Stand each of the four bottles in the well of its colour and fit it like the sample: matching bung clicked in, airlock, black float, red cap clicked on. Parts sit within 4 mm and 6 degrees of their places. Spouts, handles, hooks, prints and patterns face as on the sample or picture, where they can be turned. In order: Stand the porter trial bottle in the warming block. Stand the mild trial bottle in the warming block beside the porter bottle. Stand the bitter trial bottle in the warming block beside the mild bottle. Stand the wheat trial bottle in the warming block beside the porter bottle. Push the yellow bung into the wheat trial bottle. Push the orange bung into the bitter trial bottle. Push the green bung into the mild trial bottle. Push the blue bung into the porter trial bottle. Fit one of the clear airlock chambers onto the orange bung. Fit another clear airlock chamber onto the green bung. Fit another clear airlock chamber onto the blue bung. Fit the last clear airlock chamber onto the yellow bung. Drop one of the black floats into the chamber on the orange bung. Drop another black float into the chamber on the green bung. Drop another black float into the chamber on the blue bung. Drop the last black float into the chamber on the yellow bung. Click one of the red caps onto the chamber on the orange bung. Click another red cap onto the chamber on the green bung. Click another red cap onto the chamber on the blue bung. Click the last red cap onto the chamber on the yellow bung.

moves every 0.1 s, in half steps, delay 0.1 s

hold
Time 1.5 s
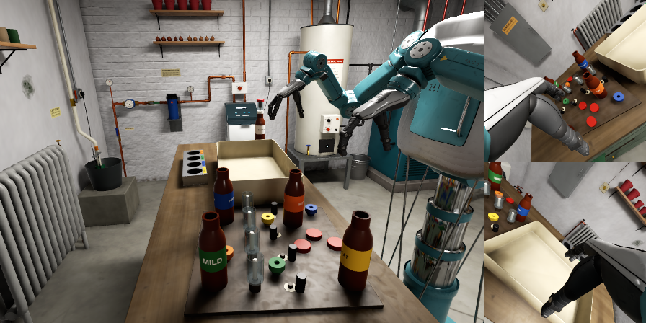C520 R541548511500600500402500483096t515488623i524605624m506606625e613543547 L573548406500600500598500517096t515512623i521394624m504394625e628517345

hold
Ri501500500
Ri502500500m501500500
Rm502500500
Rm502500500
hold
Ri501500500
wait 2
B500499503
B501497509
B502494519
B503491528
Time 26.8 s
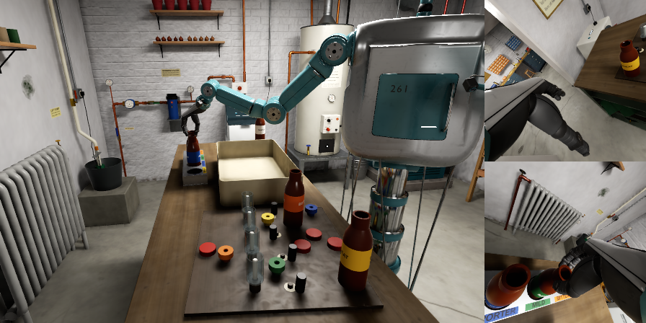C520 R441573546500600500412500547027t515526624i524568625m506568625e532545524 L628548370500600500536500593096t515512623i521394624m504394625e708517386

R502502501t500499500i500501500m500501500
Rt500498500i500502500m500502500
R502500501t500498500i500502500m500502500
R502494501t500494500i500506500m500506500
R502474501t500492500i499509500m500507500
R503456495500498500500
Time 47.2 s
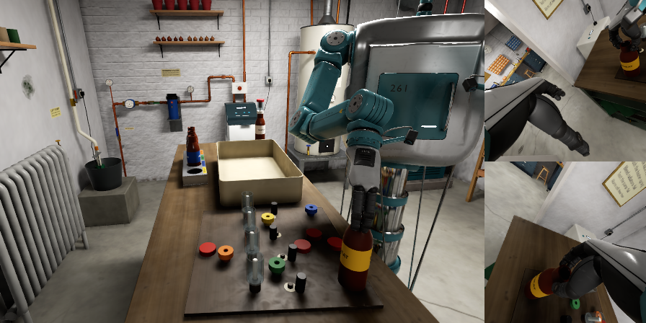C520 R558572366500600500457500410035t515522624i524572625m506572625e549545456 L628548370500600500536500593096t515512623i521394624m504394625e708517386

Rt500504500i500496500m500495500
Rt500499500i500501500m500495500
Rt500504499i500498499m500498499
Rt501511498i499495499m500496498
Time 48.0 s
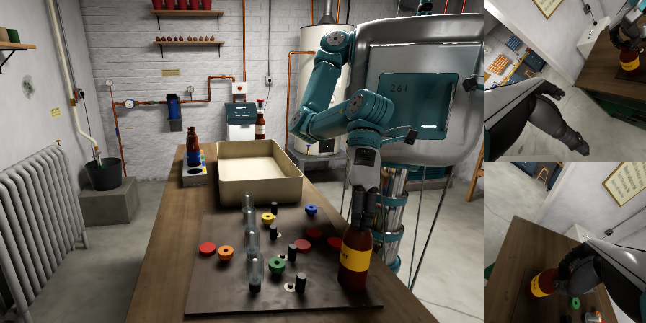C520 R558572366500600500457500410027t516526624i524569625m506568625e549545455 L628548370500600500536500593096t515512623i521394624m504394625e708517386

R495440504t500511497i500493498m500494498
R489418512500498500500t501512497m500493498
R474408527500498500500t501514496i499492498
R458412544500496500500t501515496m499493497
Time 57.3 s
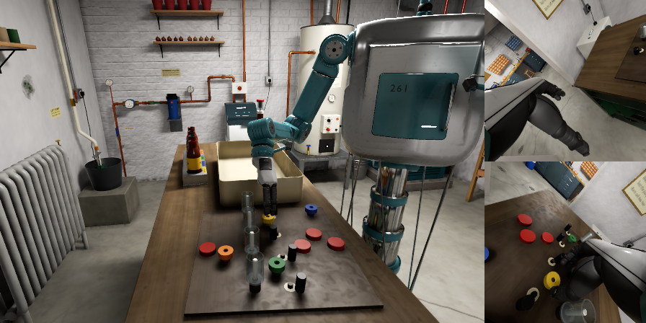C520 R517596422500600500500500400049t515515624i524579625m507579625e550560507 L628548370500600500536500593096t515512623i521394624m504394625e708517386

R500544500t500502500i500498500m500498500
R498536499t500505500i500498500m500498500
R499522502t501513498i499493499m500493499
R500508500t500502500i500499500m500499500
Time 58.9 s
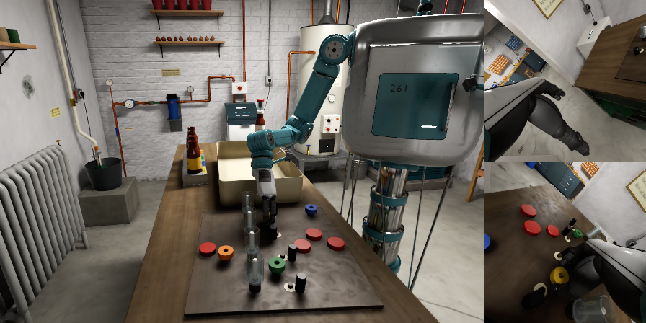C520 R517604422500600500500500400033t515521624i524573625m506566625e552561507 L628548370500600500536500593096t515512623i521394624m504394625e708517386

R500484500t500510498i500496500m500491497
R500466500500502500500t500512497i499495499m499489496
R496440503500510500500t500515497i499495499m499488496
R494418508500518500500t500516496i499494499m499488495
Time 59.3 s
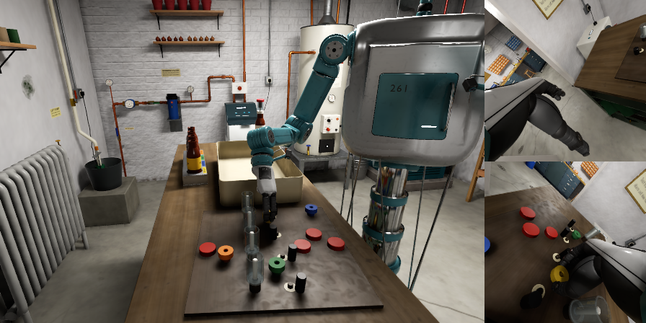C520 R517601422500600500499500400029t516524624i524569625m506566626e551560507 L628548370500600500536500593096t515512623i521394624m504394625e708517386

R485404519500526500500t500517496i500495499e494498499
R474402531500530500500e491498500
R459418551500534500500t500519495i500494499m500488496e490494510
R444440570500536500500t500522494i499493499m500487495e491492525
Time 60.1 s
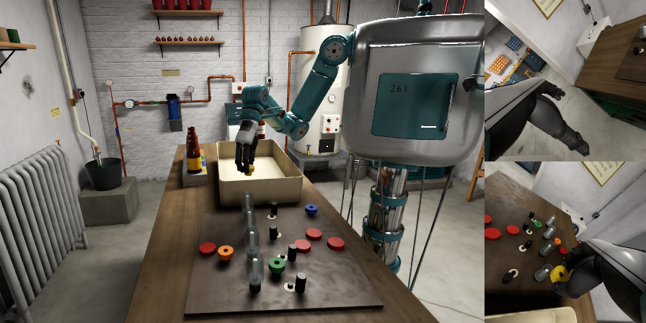C520 R501572442501600499457500410028t515524624i524568625m507565626e549558513 L628548371500600500536500593096t515512623i521394624m504394625e708517386

R433474582502538501500
R433474582502538501500
R434474585502538501500
R434474585500540500500t500517496i499496499m499488496
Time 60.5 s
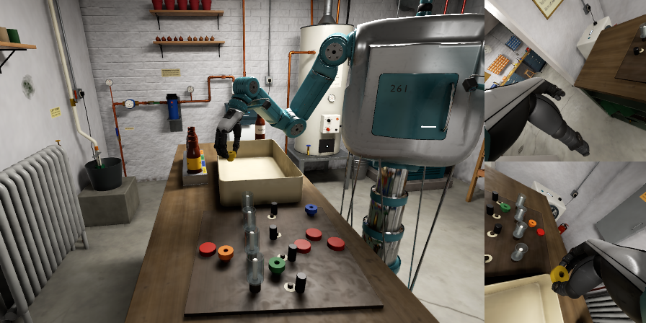C520 R487566460500600500433500426028t515524624i524568625m507565626e547556518 L628548370500600500536500593096t515512623i521394624m504394625e708517386

R432474584500540500500t500516496m499489496
R431472586502538501500t500519495i499494499m499487495
R431472586502538501500t501522494i499493498m500486494
R430472587502538501500t501524493i499491498m500485494
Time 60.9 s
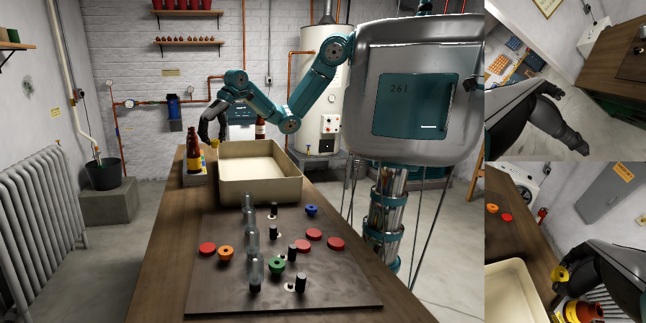C520 R472561478500600500415500447028t515524624i523569625m506566626e543553521 L628548370500600500536500593096t515512623i521394624m504394625e708517386

R430472587500534500500
R430474587500532500500
R435488583502530501500
R442504573502526501500
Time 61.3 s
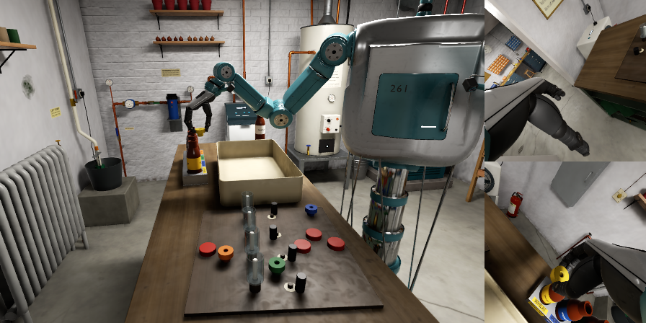C520 R458555496501600499404500471028t515524624i523568625m507565626e535547523 L628548370500600500536500593096t515512623i521394624m504394625e708517386

R464526546502516501500
R484538521
R498532504
hold
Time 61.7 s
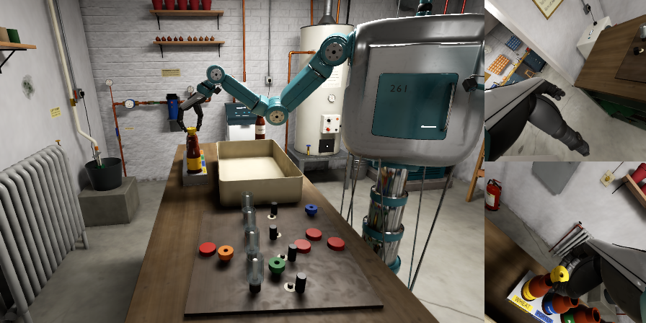C520 R449559507501600500401501483028t515524624i523568625m507565626e534546524 L628548371500600500536500593096t515512623i521394624m504394625e708517386

R500502500
hold
hold
hold
R498510499498500504500t502535487i499486496m499480491
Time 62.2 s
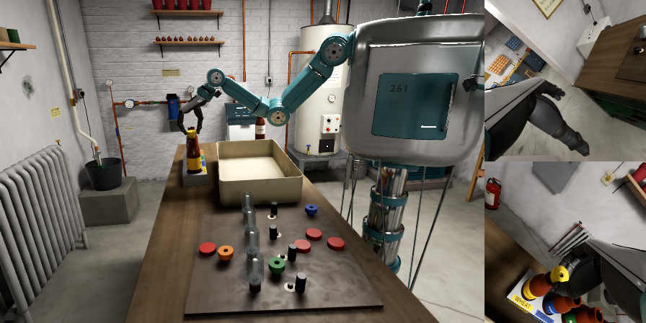C520 R449561507500600500402500483028t515524624i523568625m507565626e534546524 L628548370500600500536500593096t515512623i521394624m504394625e708517386

R498520499497500505500t503537484i499485495m499479489
R500522500t503537485i498484495m498477489
R500516500t502530490i498488497m498480492
R500516500t502528491m498481492
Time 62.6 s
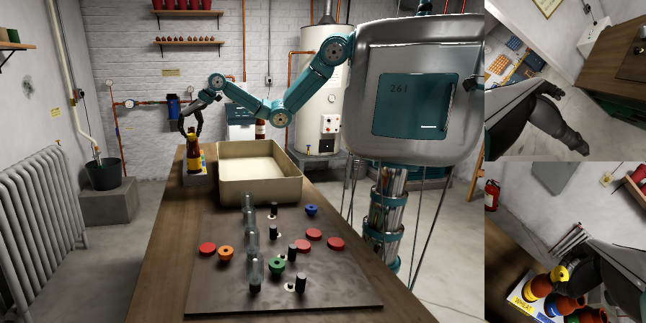C520 R449564507498600499402498483026t515525624i524568625m505565626e536548524 L628548370500600500536500593096t515512623i521394624m504394625e708517386

R500518500
R500518500t503529490
R500518500
R500524500t503531489i498487496m501481492
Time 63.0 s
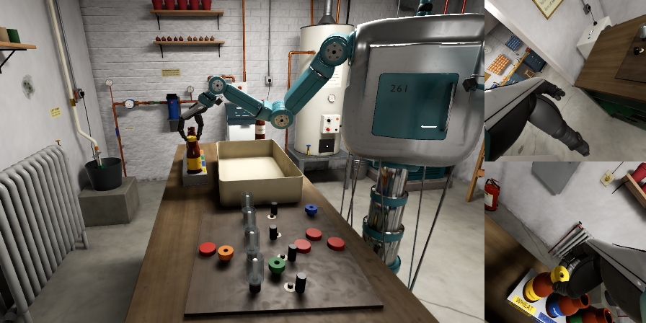C520 R449567507497600499402497483027t515524624i524568625m505564626e538549523 L628548370500600500536500593096t515512623i521394624m504394625e708517386

R500530500t503535487i498485496m501480491
R500536500t504539484i498484494m500478489
R500542500t504541482i498483494
R501542498m496478490
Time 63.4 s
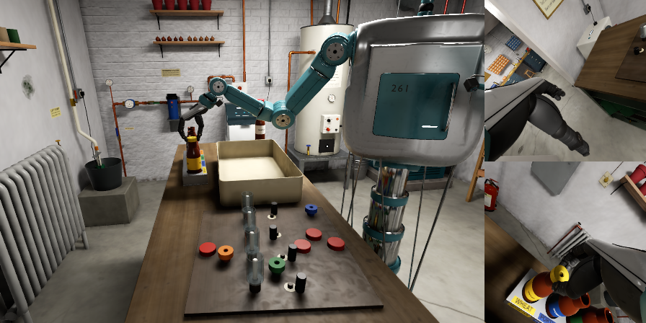C520 R449568507496600499402496483027t516523624i524566624m510564625e538549523 L629548371500600500536500593096t515512623i521394624m504394625e708517386

hold
hold
hold
hold
R502518501t503522494i499492498m501489496
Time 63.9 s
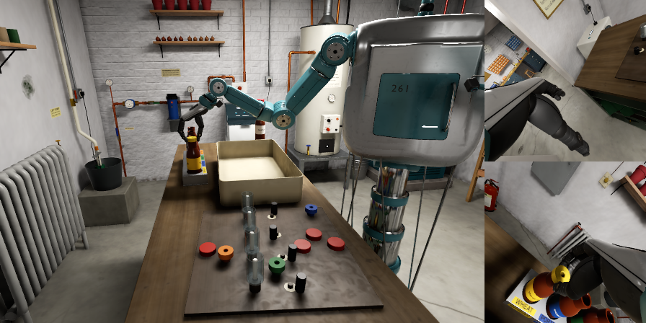C520 R449568506496600499402496483026t513524624i523566624m505563625e538550523 L629548370500600500536500593096t515512623i521394624m504394625e708517386

R502502501t500499500i500499500m501500500
R500500500i500501500m500501500
R502498501t500499500i500501500
Rt500499500i500502500m499502500
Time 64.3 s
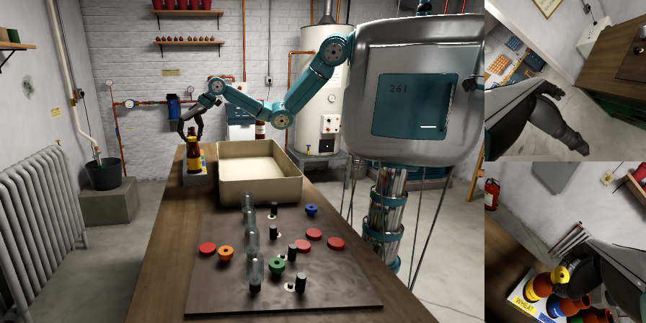C520 R448568506498600499402498483030t513521624i524568624m506565625e538549523 L628548370500600500536500593096t515512623i521394624m504394625e708517386

R501492498i500502500m499502500
R501478494t501494500i500510501m500512500
R505466482500498500500t501493500i500512501m501512500
R515476451500494500500t501495500
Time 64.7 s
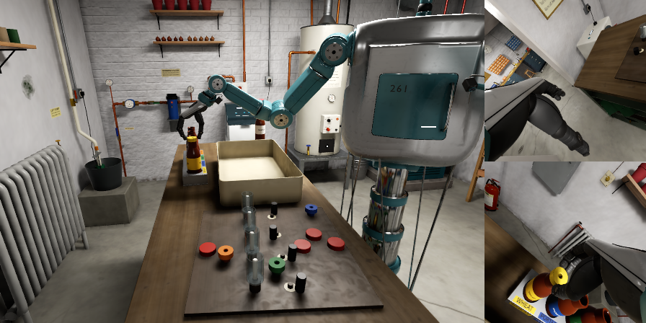C520 R449565506498600499402498483041t514518624i524574625m505572625e537549523 L628548370500600500536500593096t515512623i521394624m504394625e708517386

R526496418500490500500i500503500
R533512400500488500500t501500500i500499500m501501500
R534518394500486500500i500498500
R535522392500484500500
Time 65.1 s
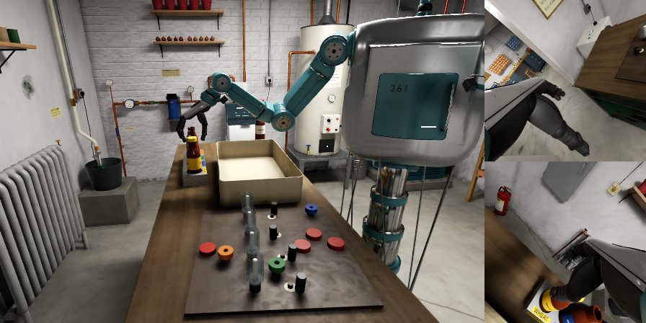C520 R455564489498600499403498476050t515514624i524580625m506578625e537550520 L628548370500600500536500593096t515512623i521394624m504394625e708517386

R533522393500482500500
R533524393499480497500
R534524394499480497500
R534522394500480500500
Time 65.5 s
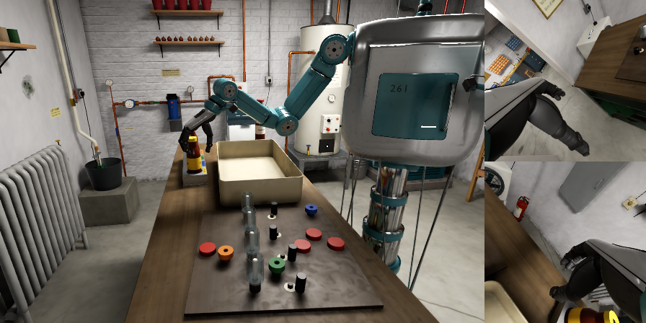C520 R462569466499600499407499463049t515515624i524579625m506578625e539553512 L628548370500600500536500593096t515512623i521394624m504394625e708517386

R534522394500480500500
R534524394500480500500
R533524393498480499500
R533522393498480499500
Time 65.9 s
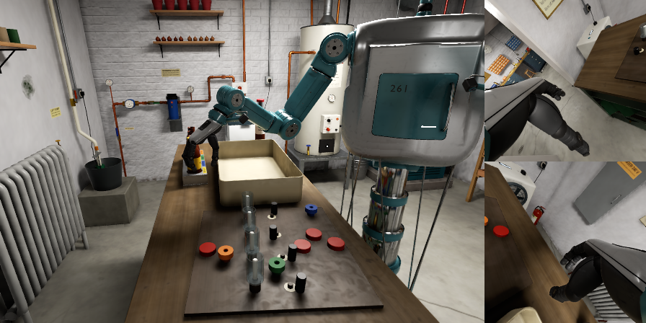C520 R470574444499600500413499450049t515515624i524579625m506578625e539555503 L628548370500600500536500593096t515512623i521394624m504394625e708517386

R534522394500480500500
R534522394500480500500
R534524394498480499500
R534524394498480499500
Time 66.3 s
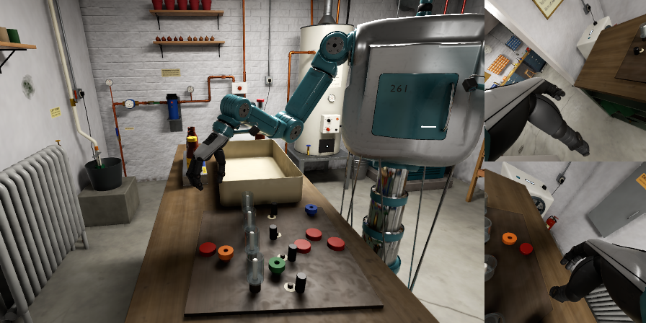C520 R477578421499600500422499438049t515515624i524579625m506578625e539555491 L628548370500600500536500593096t515512623i521394624m504394625e708517386

R534524395500482500500
R534526394500482500500
R534530395500484500500
R531538403498486499500
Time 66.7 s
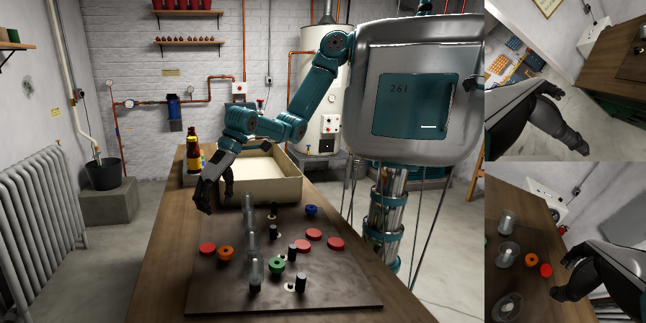C520 R484584399500600500431500428049t515515624i524579625m506578625e539552477 L628548370500600500536500593096t515512623i521394624m504394625e708517386

R527544417498488499500
R517548448500492500500
R508544477
R502528496
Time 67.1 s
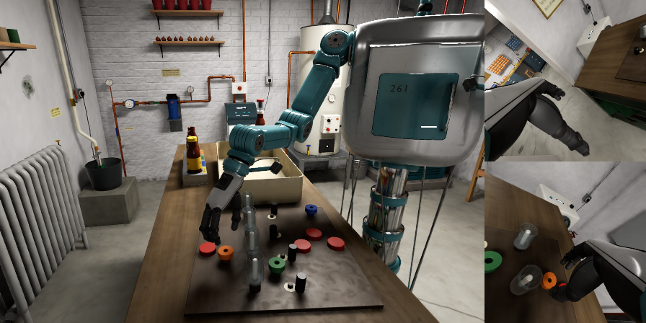C520 R489593384500600501436501423049t515515624i524579625m506578625e541548465 L628548370500600500536500593096t515512623i521394624m504394625e708517386

R500512500
hold
hold
hold
R500518500i500499500
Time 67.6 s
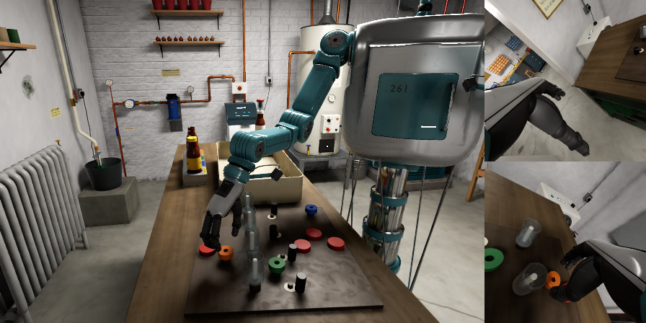C520 R489596384500600500436500423049t515515624i524579625m506578625e542548465 L628548370500600500536500593096t515512623i521394624m504394625e708517386

R499536502t500507500i500497500m500497500
R502542501t500502500i500498500m500498500
R502536501t500504500i500498500m500498500
R500522500t501513498i499493499m500493498
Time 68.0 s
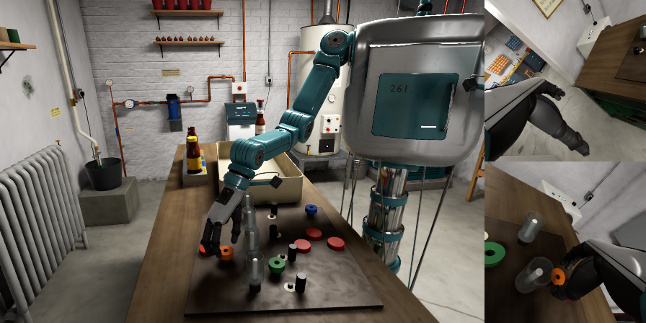C520 R489602384500600500436500423043t515518624i524577625m506576625e542548464 L628548370500600500536500593096t515512623i521394624m504394625e708517386

Rt500503500i500499500m500498500
Rt501510498i500495499m500494499
Rt499496501i501499501m500501501
Ri500497501
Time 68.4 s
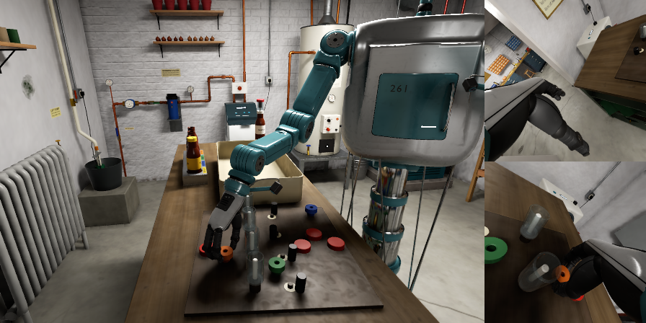C520 R489604384500600500436500423033t516525624i523573625m506572625e543548464 L628548370500600500536500593096t515512623i521394624m504394625e708517386

Rt500502500i500499500m500499500
Rt501515497i499494499m500492498
Rt502524494i499490498m499488497
Rt501516496i499492498m500492498
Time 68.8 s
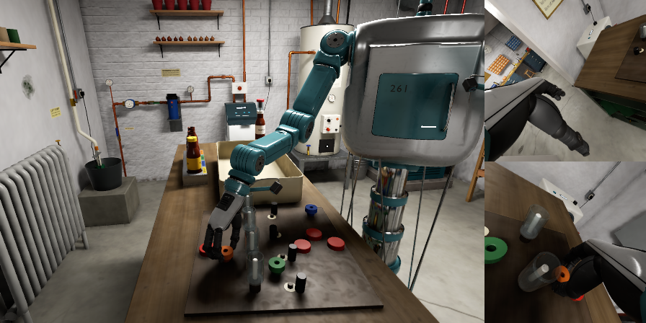C520 R489604384500600500436500423031t515525624i524571625m506571625e543548464 L628548370500600500536500593096t515512623i521394624m504394625e708517386

R500498500t501516496i499490498m500491498
R499486502t501517495m500491497
R500468504500502500500
R500442513500506500500t501518495m499491497
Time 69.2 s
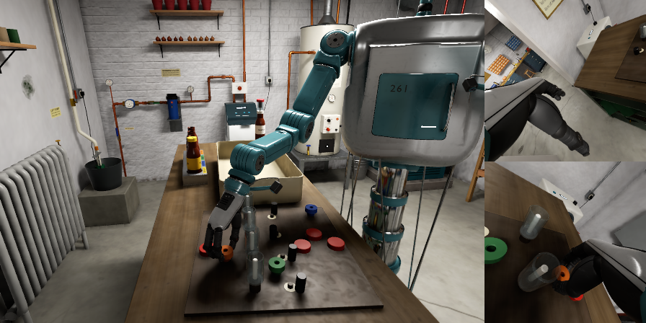C520 R489603384500600500436500423029t515526624i524570625m507570625e542548464 L628548370500600500536500593096t515512623i521394624m504394625e708517386

R498424529500512500500t501519495m500490497
R497420555500516500500t502520494i499489497
R494426579500518500500t502523493i499488497m500488496
R494442596500520500500t502524492i498487497
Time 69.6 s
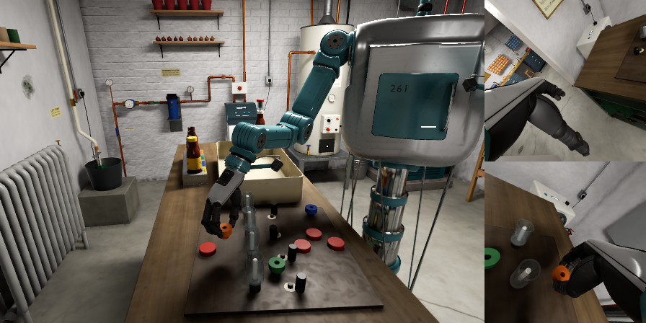C520 R489589391500600500430500428028t515527624i524570625m507570625e543551470 L628548370500600500536500593096t515512623i521394624m504394625e708517386

R493456605501520498500e510526562
R492468612501522498500
R491476613503522499500
R492482616503524499500
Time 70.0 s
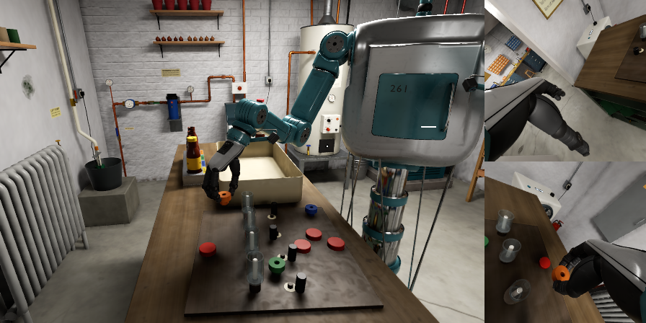C520 R487579412500600499421500439028t515527624i524570625m507570625e544556483 L628548370500600500536500593096t515512623i521394624m504394625e708517386

R492482616503524499500
R490482615500524500500
R489482614500524500500
R489484614501526498500
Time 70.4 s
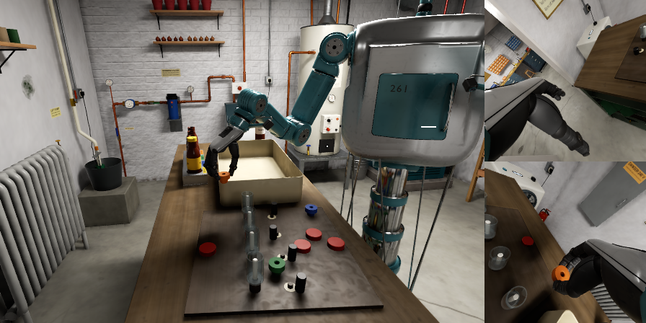C520 R485574436500600499411499453028t515527624i524570625m507570625e548560498 L628548370500600500536500593096t515512623i521394624m504394625e708517386

R486482615503526499500
R481482615503526499500
R478482613502526501500
R474482611502526501500
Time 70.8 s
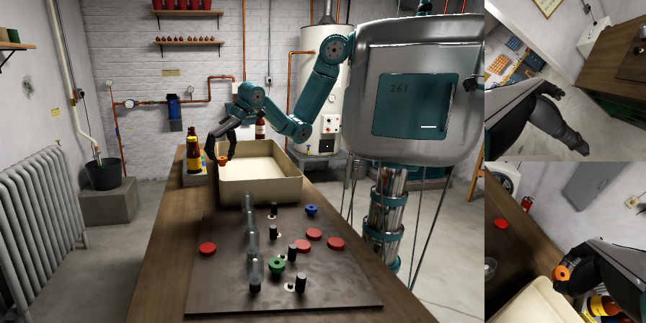C520 R482571460500600500404500471028t515527624i524570625m507570625e551560509 L628548370500600500536500593096t515512623i521394624m504394625e708517386

R473482610501526498500
R471480609501526498500
R467482607502526501500
R465482608502526501500
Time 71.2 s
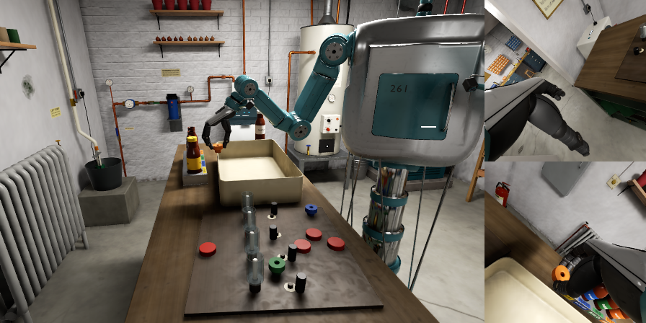C520 R476567483501600499401500489028t515527624i524570625m507570625e552559517 L628548370500600500536500593096t515512623i521394624m504394625e708517386

R463482607500526500500
R459480605500526500500
R455480605502526501500
R451480603502526501500
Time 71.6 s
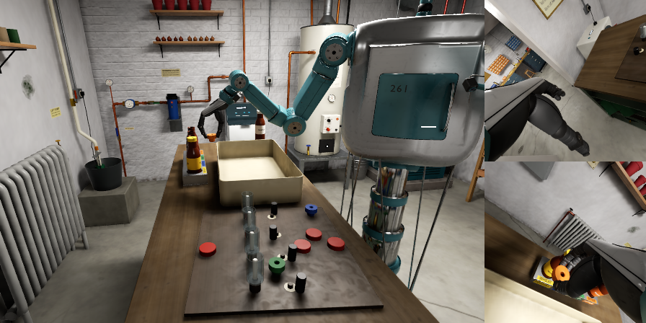C520 R468563506500600499400501508028t515527624i524570625m507570625e549556522 L628548370500600500536500593096t515512623i521394624m504394625e708517386

R451482603502524501500
R450482602502524501500
R448480601502522501500
R446480600502522501500
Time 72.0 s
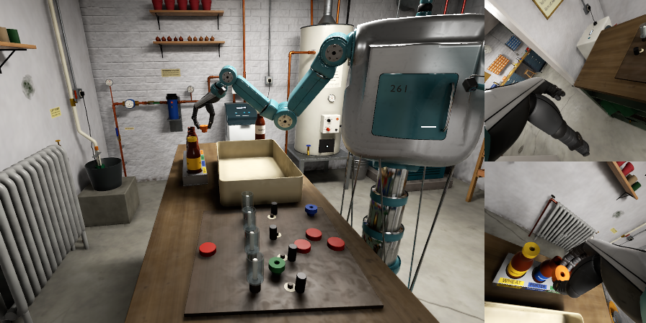C520 R458559527500600499403500526028t515527624i524570625m507570625e541550527 L628548370500600500536500593096t515512623i521394624m504394625e708517386

R448482601502522501500
R448484601502520501500
R448488601502520501500
R448498597502518501500
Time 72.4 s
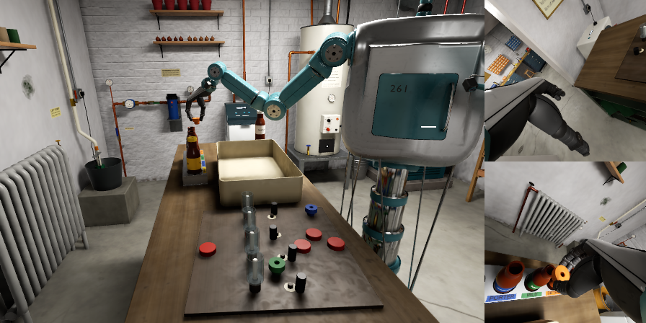C520 R447555548500600499408501540028t515527624i524570625m507570625e532540531 L628548370500600500536500593096t515512623i521394624m504394625e708517386

R454510586502514501500
R469526558502510501500
R488536527
R498528508
